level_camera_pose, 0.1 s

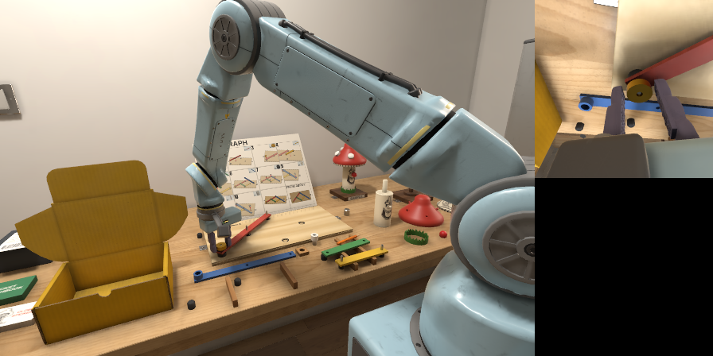R -153 358 598, 0 100 0, 76 0 65, 33. Base. Camera 403, -1 29 96, 100 5 0
R462589399500600500576500565033 B500500500

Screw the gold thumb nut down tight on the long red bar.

R463589398500600500534500594033
